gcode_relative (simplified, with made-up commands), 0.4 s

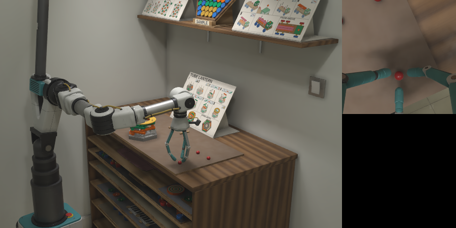R 376 -663 38, 0 -1 -100, -90 -44 0, 32, tips 0 -22 200, 19 12 199, -20 12 199. Base. Camera -819 -2055 863, 60 73 -32, 77 -63 0

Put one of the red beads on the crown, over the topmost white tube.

G91 G1 X-0.5 Y1.4 Z-11.6 A0.0 B0.0 C0.0 S16.6
M100 (thumb) 0.0 6.8 0.0
M100 (index) -5.5 -2.7 0.0
M100 (middle) 5.5 -2.7 0.0
